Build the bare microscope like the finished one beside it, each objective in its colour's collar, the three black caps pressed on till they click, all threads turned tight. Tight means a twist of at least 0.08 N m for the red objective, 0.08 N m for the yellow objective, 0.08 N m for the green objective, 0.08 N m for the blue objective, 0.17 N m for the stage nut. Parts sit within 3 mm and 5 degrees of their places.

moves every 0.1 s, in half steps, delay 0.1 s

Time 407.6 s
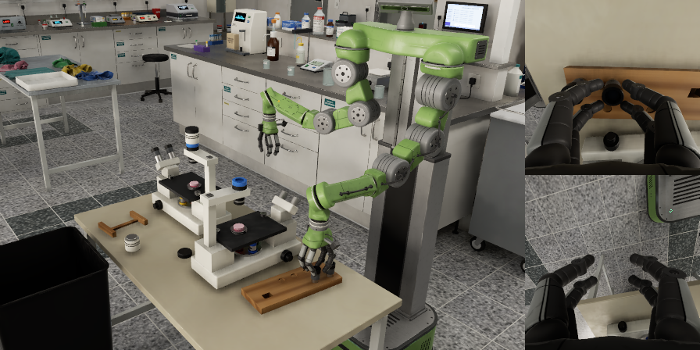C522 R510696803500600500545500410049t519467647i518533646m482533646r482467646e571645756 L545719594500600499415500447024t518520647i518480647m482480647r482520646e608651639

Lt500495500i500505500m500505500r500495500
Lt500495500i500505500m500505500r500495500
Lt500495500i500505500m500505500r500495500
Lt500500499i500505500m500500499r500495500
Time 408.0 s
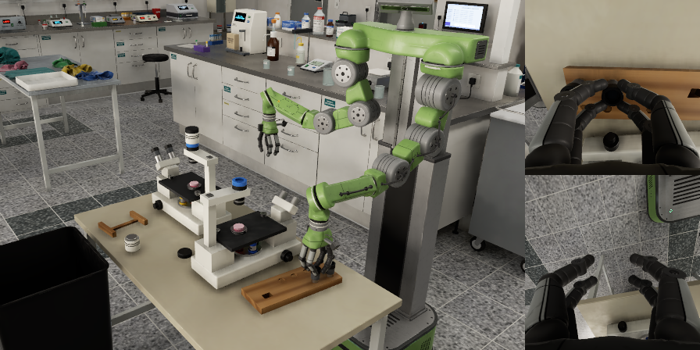C522 R510696803500600500545500411049t519467647i518533646m482533646r482467646e571645756 L545719594500600499415500447012t518514647i518486647m482485647r482515647e608651639

Lt500498499i500502499m500503499r500498499
Lt500493497i500509496m500511496r500491496
Lt500488496i500515493m500518493r500484493
Lt500486494i500519491m500521491r500480491
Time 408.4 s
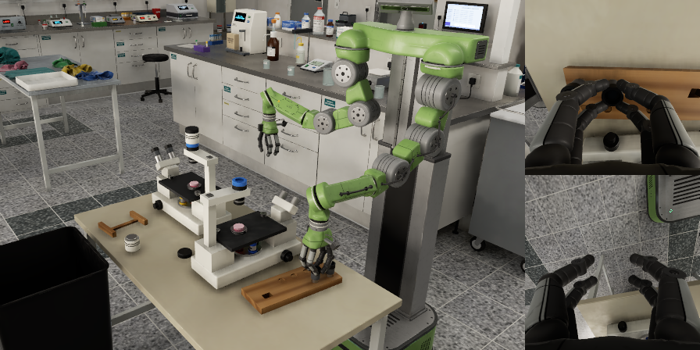C522 R510696803500600500545500410049t519467647i518533646m482533646r482467646e571645756 L545719594500600499415500447007t519512646i518488646m482488646r482512646e608651639

Lm500519491
Lr500482491
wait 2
L503476501
L501454502
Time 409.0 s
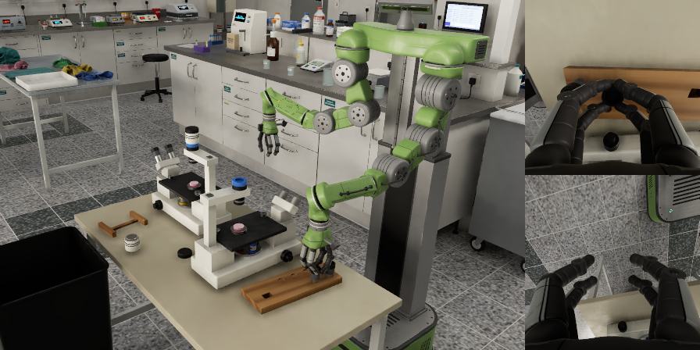C522 R510696803500600500545500410049t519467647i518533646m482533646r482467646e571645756 L545719594500600499415500447004t519509645i518490645m482490646r482511646e608651639

L500436511
L501430526500502500500
L502418548496508506500
L501408565490516511500
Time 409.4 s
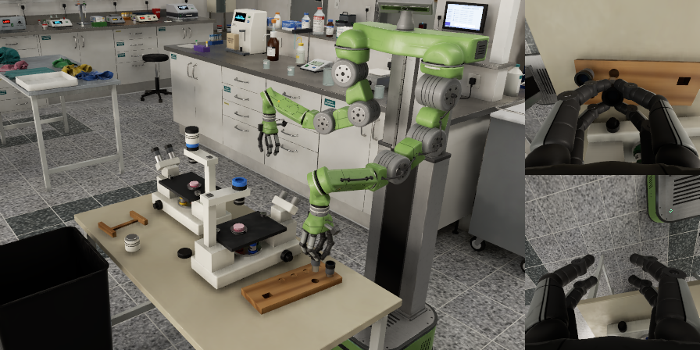C522 R510696803500600500545500410049t519467647i518533646m482533646r482467646e571645756 L545706598499600499415499448004t519509645i518490645m482490646r482511646e609649640

L504408582485522515500
L507412589483524516500
L509418593483526516500
Re500502500 L510420596481526517500e555490554
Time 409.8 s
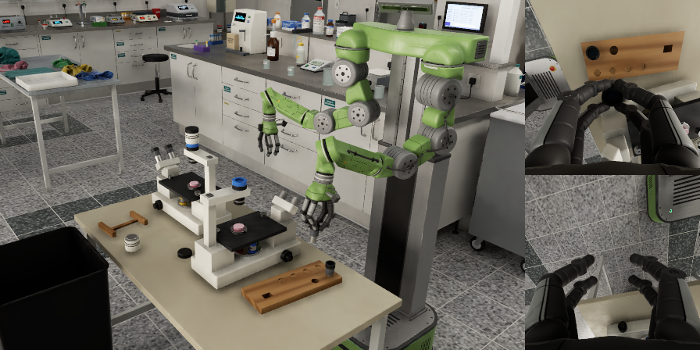C522 R510696803500600500545500410049t519467647i518533646m482533646r482467646e571645756 L545689612489599490410485460004t519509645i518490645m482490646r482511646e618649651

L511428598481526515500
L512432604479526516500
L509442608478526514500
L504448612478526514500
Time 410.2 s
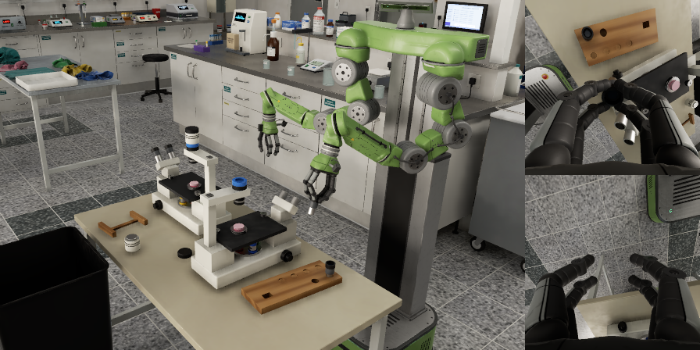C522 R510696803500600500545500411049t519467647i518533646m482533646r482467646e571646756 L546672634472593478407468482004t519509645i518490645m482490646r482511646e630648661

L494462614477524512500
L483476617475524513500
L465498612474522511500
L451512601476522511500
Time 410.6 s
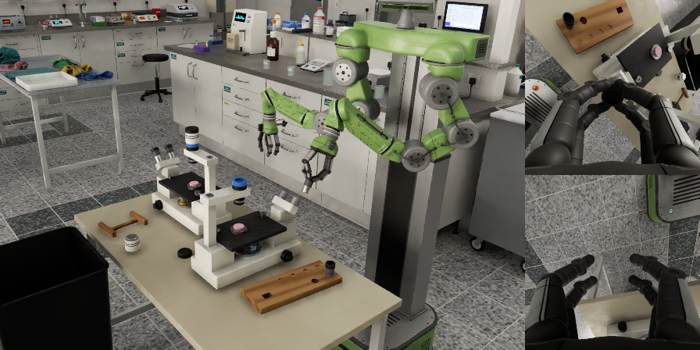C522 R510696803500600500545500411049t519467647i518533646m482533646r482467646e571646756 L543665658459585467409458505004t519509645i518490645m482490646r482511646e636649667

L448522580480518509500
L455522560484514507500
L475514531490508507500
L492504510497504503500
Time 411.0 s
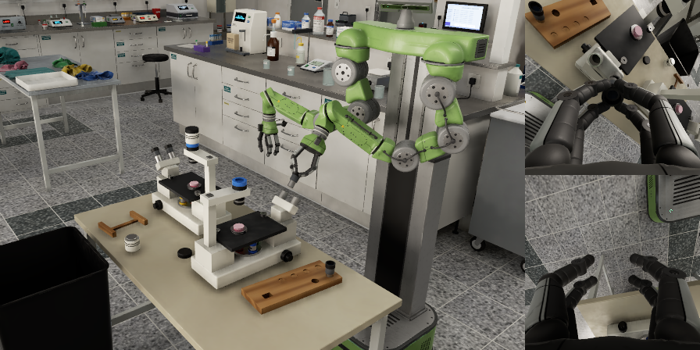C522 R510696803500600500545500411049t519467647i518533646m482533646r482467646e571646756 L533669673451578460413456521004t519509645i518490645m482490646r482511646e630651672

hold
L503498497
hold
hold
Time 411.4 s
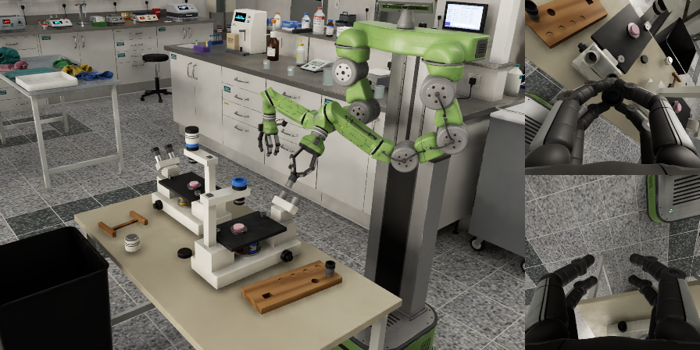C522 R510696803500600500545500411049t519467647i518533646m482533646r482467646e571646756 L533669673450577461413455522004t519509645i518490645m482490646r482511646e630652673

hold
L502500499
hold
hold
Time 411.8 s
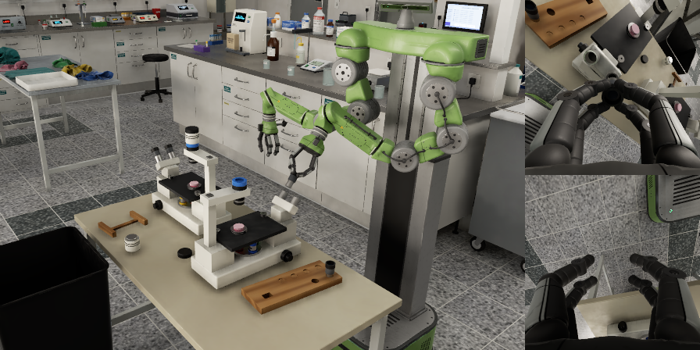C522 R510696803500600500545500410049t519467647i518533646m482533646r482467646e571646756 L532670673450577461413455522004t519509645i518490645m482490646r482511646e630652673

hold
L501502497
L499504498501502502500
L498508495
L494510492
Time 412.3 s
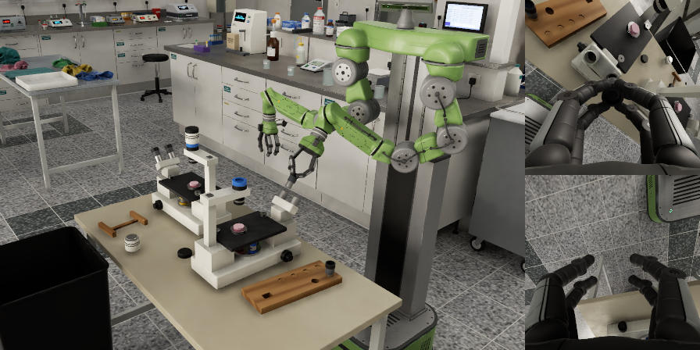C522 R510696803500600500545500411049t519467647i518533646m482533646r482467646e571646756 L532670673449577461414455523004t519509645i518490645m482490646r482511646e630652672

L494512492
L495510494
L496510495
L496510495
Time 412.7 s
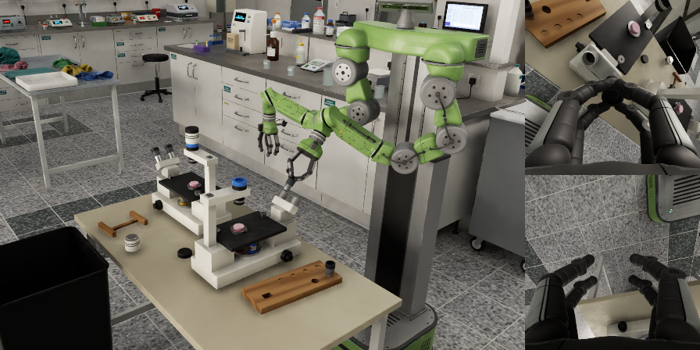C522 R510696803500600500545500411049t519467647i518533646m482533646r482467646e571646756 L530673672449577461414454523004t519509645i518490645m482490646r482511646e630653672

L498508495
L498504496
L501500497
hold
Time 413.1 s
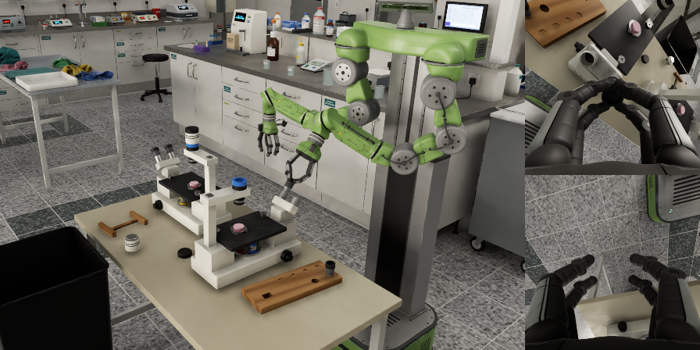C522 R510696803500600500545500411049t519467647i518533646m482533646r482467646e571646756 L529674671449577462414455523004t519509645i518490645m482490646r482511646e630654672

hold
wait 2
L498504496e492512501
L495510494e490514502
L494512492e494508501
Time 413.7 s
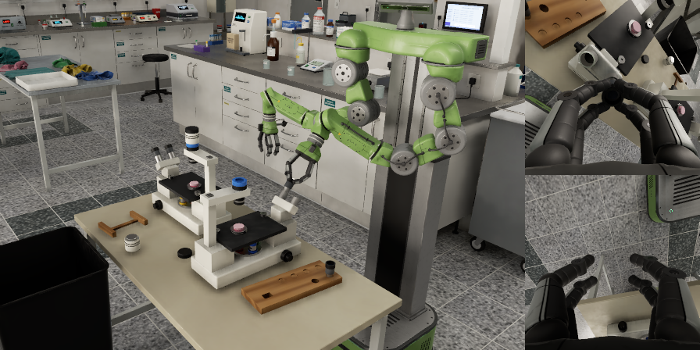C522 R510696803500600500545500410049t519467647i518533646m482533646r482467646e571646756 L529675671449577462414454523004t519509645i518490645m482490646r482511646e629654672

L495510494
L495510494
L496508495t499490495i500516492m500517492r500483492
Lt499495497i500510495m500511495r500489495
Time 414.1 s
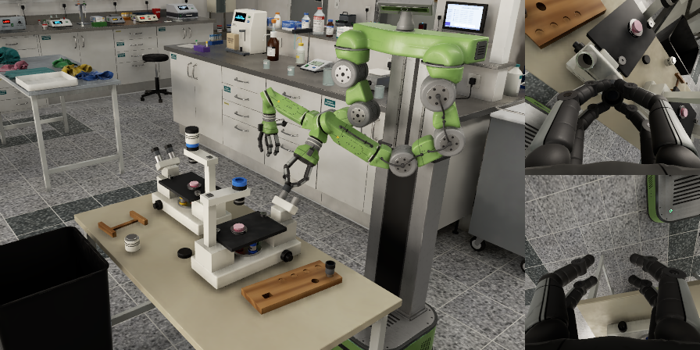C522 R510696803500600500545500410049t519467647i518533646m482533646r482467646e571647756 L527678669449577462414455523004t519509645i518490645m482490646r482511646e628656672

Lt499504500i500498499m500499499r500501499
Lt499511501i500490501m500490500r500509500
Lt499511502i500488502m500489501r500510501
Lt500510501i500489502m500489501r500510501
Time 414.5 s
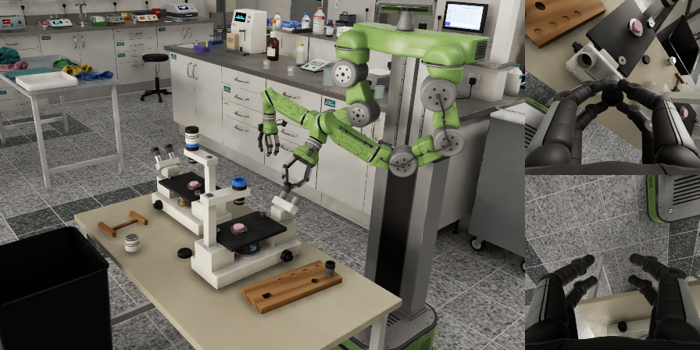C522 R510696803500600500545500410049t519467647i518533646m482533646r482467646e571647756 L527678669449577462414454523016t518517646i518485646m482484646r482516646e628656672

Lt500503501i500494501m500494501r500504501
L504500498i500499500m500499500
Lt500499500i500501500
hold
Lm500501500
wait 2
L511484506
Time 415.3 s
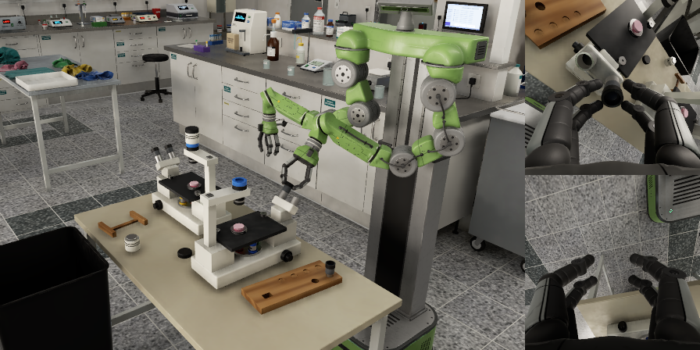C522 R510696803500600500545500410049t519467647i518533646m482533646r482467646e571647756 L527678669449577461414454523028t518522647i518478647m482478646r482522647e628656672

L523470512
L541462503506496499500
L556468484512490497500
L568482452522480495500
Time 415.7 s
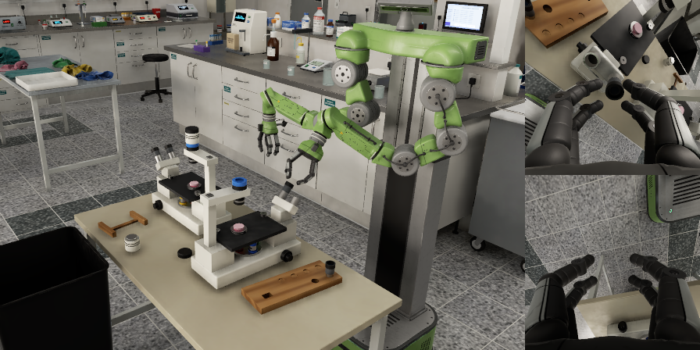C522 R510696803500600500545500411049t519467647i518533646m482533646r482467646e571647756 L532673670450578463414454520028t518522647i518478647m482478646r482522647e630655672

L573502423529472491500
L565522405533468490500
L553538397532466488500
L538552395531464486500
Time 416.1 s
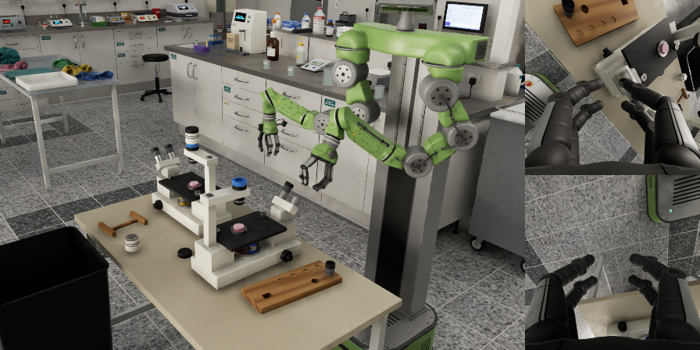C522 R510696803500600500545500410049t519467647i518533646m482533646r482467646e571647756 L546674655461587471410457495028t518522647i518478647m482478646r482522647e638655667

L530558397529464487500
L522562398527462486500
L520564399526462484500
L516566399526462484500
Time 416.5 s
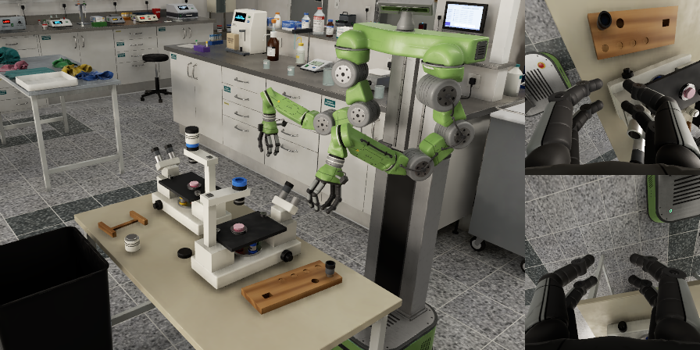C522 R510696803500600500545500410049t519467647i518533646m482533646r482467646e571647756 L552687634476595482412471463028t518522647i518478647m482478646r482522647e637656664

L516566399523462483500
L516564399520462482500
L517560402518464481500
L517550416513470485500
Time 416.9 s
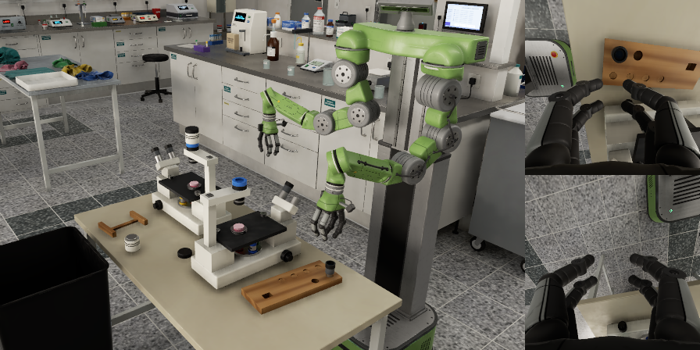C522 R510696803500600500545500410049t519467647i518533646m482533646r482467646e571647756 L555701613492600495423490437028t518522647i518478647m482478646r482522647e627656655

L514536434508476488500
L510520463504486494500
hold
hold
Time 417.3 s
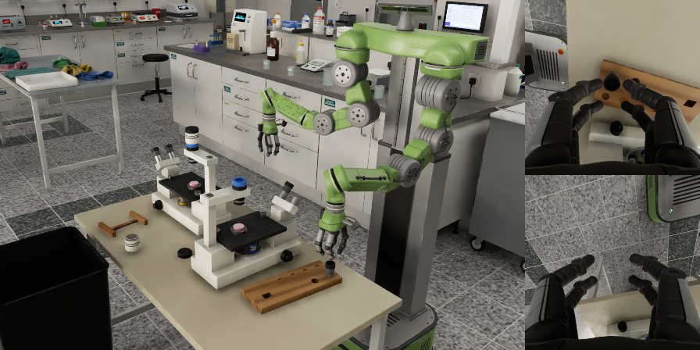C522 R510696802500600500545500410049t519467647i518533646m482533646r482467646e571647756 L557708602499600501432500426028t518522647i518478647m482478646r482522647e620654646

L503498503
L503502501
L502522499
L502542499
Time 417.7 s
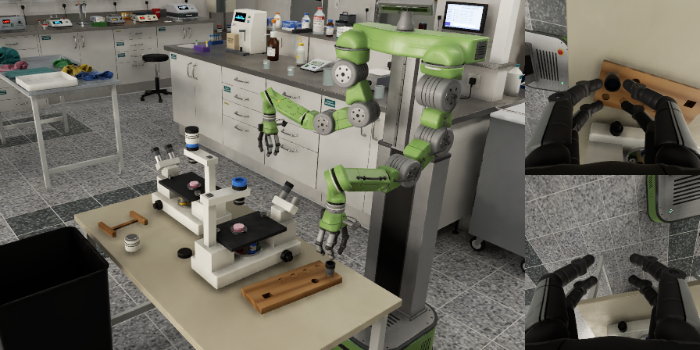C522 R510696803500600500545500410049t519467647i518533646m482533646r482467646e571647756 L558708602499600500432500427028t518522647i518478647m482478646r482522647e620655646

L503552501
L503548501498500501500
L503530501
L503512501
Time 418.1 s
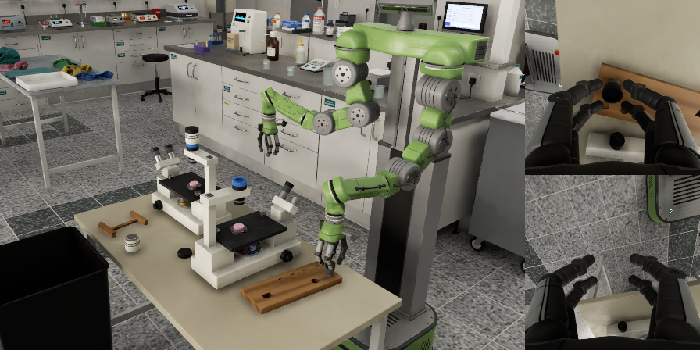C522 R510696802500600500545500411049t519467647i518533646m482533646r482467646e571647756 L558718602500600500432500427028t518522647i518478647m482478646r482522647e621658647

hold
Lt500497500i500503500m500502500r500497500
Lt500494500i500506500m500505500r500494500
hold
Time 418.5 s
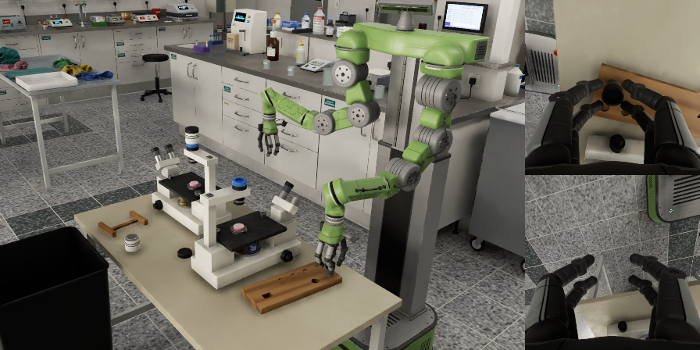C522 R510696803500600500545500410049t519467647i518533646m482533646r482467646e571647756 L558719602499600500432499427025t518520647i518480647m482479646r482521647e621658647

Lt500494500i500506500m500505500r500494500
Lt500494500i500506500m500505500r500494500
Lt500494500i500506500m500505500r500494500
Lt500499499i500501499m500505500r500497499
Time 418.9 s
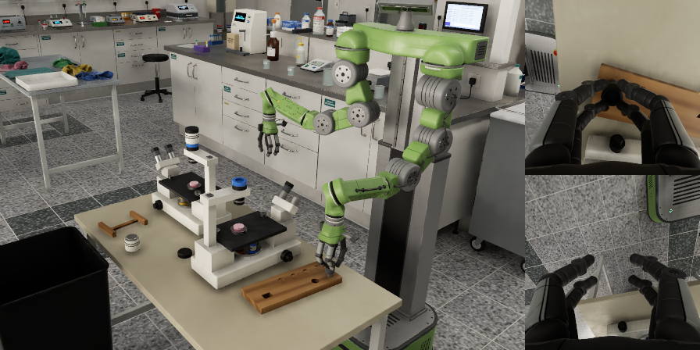C522 R510696803500600500545500410049t519467647i518533646m482533646r482467646e571647756 L558719602499600500432499427011t518513647i518486647m482485647r482514647e621658647

Lt500496498i500506497m500504498r500495497
Lt500491496i500514494m500511495r500488494
Lt500489496i500516494m500514494r500485494
hold
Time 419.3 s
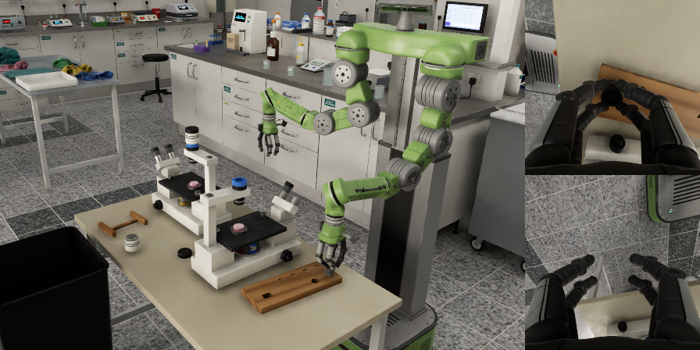C522 R510696803500600500545500410049t519467647i518533646m482533646r482467646e571647756 L558719602499600500432499427008t519511646i518488646m482487646r482512646e621659647

hold
Lm500512495
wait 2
L502478499
L501454502500502500500
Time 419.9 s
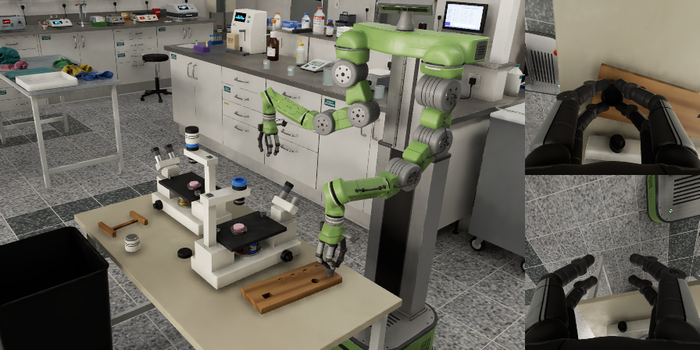C522 R510696803500600500545500410049t519467647i518533646m482533646r482467646e571647756 L558719602499600500432499427007t519511646i518488646m482487646r482512646e621659647

L502432510494510507500
L503422525488518512500t499491496i500515494m500513495r500485494
L502412549483524516500t499489495i500517493m500515494r500483493
L502404572480528520500t499488494i500519491m500517492r500482491
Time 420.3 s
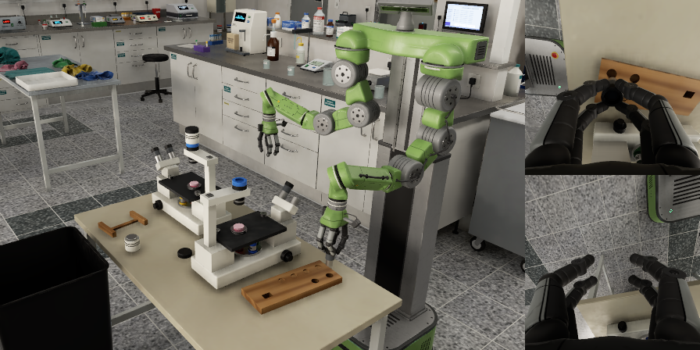C522 R510696802500600500545500411049t519467647i518533646m482533646r482467646e571647756 L557705605493600494426491433006t519511646i518488646m482487646r482512646e624657650

L500406588477530521500t500487494m500518492r500481491
L500412597474532520500i500519491
L497418600473530519500
L496422603472530517500
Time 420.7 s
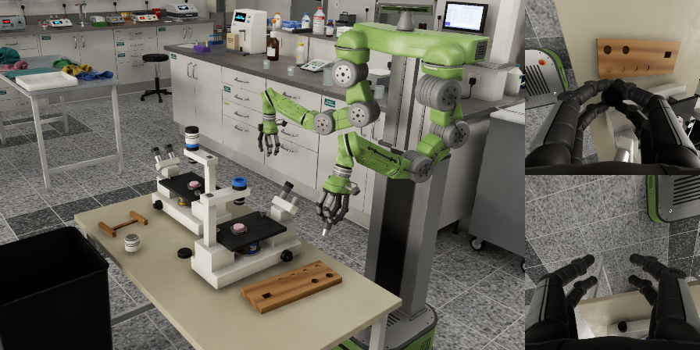C522 R510696803500600500545500410049t519467647i518533646m482533646r482467646e571647756 L557686623476595480417469454002t520508645i518489646m482488646r482511646e636657661

L490428605472530517500
Re500502500 L483434609472528515500e532488512
L469448611469528514500
L456466607469526514500
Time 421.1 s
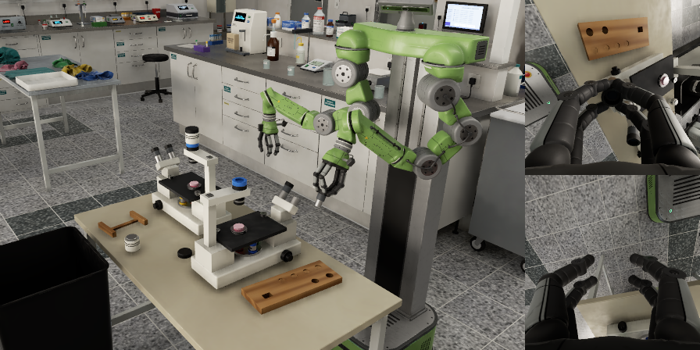C522 R510696803500600500545500411049t519467647i518533646m482533646r482467646e571647756 L553671644460586467415452479001t520507645i518489646m482488646r482512646e645655666

L450490588476520511500
L454508563485512507500
L471510533493506503500
hold
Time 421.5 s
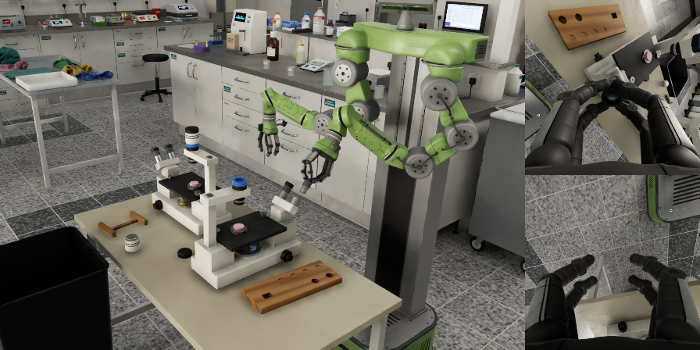C522 R510696803500600500545500411049t519467647i518533646m482533646r482467646e571647756 L543669661451577459416445498001t520507645i518489646m482488646r482512646e641656668

L502500499501502502500t499493497i500516493m500515494r500484493
Lt499495497i500513494m500512495r500487494
hold
Lt499495497r500486494
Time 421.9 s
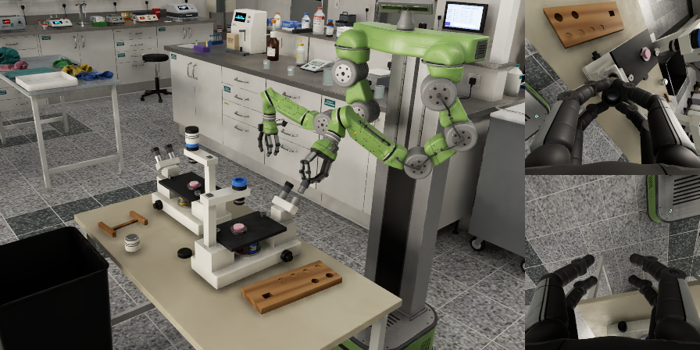C522 R510696803500600500545500411049t519467647i518533646m482533646r482467646e571647756 L543669661450577460417445499002t520507645i518489646m482488646r482512646e640656668

hold
L501500497502502499500
L500504496504504500500
L499508492504504500500
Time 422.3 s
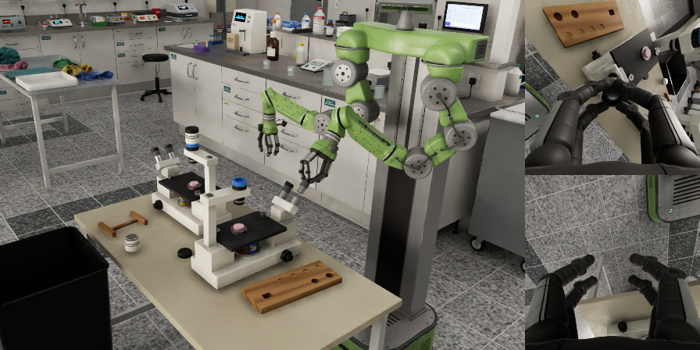C522 R510696803500600500545500410049t519467647i518533646m482533646r482467646e571647756 L542670661450577461416445499002t520508645i518490646m482488646r482512646e640656668

L496512491
L494512492
L493510494
L495508494
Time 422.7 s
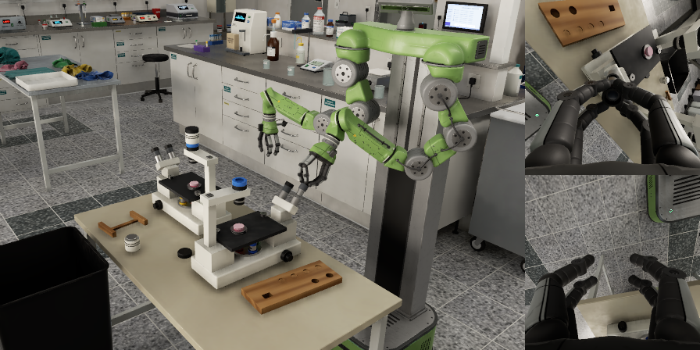C522 R510696803500600500545500410049t519467647i518533646m482533646r482467646e571647756 L541672660449578463416445499002t520508645i518490646m482488646r482512646e640657668

L495510494t499493497i500514494m500514494r500484493
L498510495t499491496i500516493m500516493r500482492
L498506495t499490496i500518492m500518492r500480491
hold
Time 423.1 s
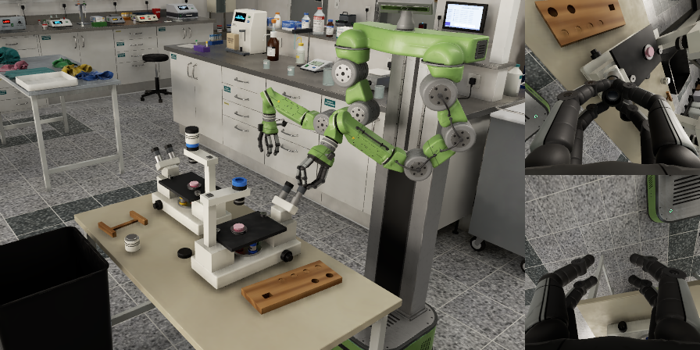C522 R510696803500600500545500410049t519467647i518533646m482533646r482467646e571647756 L540674659449578463416445499001t520507645i518490646m482488646r482512646e640658668

L501500497m500517492
hold
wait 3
L499504498
L496510495
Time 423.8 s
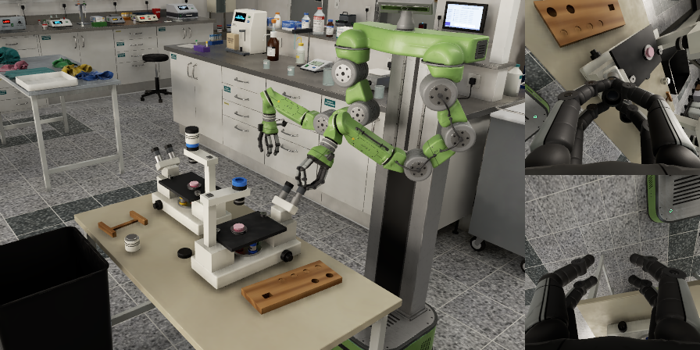C522 R510696803500600500545500410049t519467647i518533646m482533646r482467646e571647756 L539675658449578463416445499000t520507645i518490646m482488646r482512646e640658667

L494512492
L494512492
L495510494
L496508495i500517492
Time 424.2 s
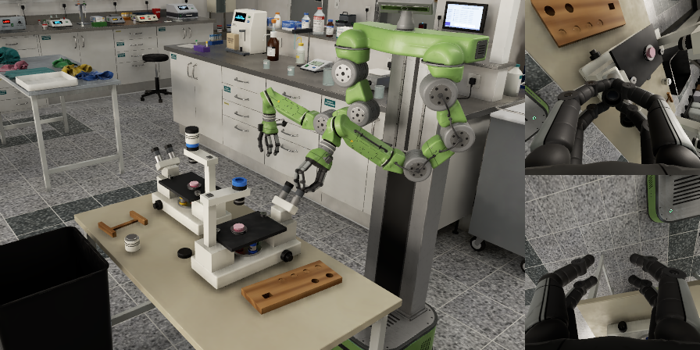C522 R510696803500600500545500410049t519467647i518533646m482533646r482467646e571647756 L538677657449578463416445499000t520507645i518490646m482488646r482512646e639659667

L498504496t499497498i500511495m500511495r500487494
Lt499507500i500498499m500499499r500499498
Lt499514502i500490501m500491501r500508501
Lt499514502i500488501m500490501r500509501
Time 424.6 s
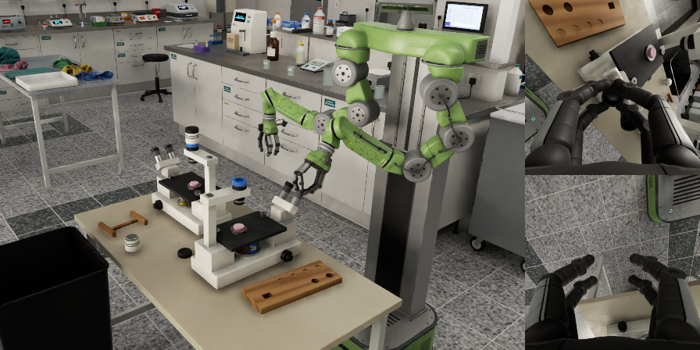C522 R510696803500600500545500411049t519467647i518533646m482533646r482467646e571647756 L537678657449578463416445499004t520509645i518489646m482488646r482513646e639659667

Lt499512501i500489501m500490501r500509500
Lt499503500i500495500m500496500r500504500
Li500499500r500501500
Lt500498500m500501500
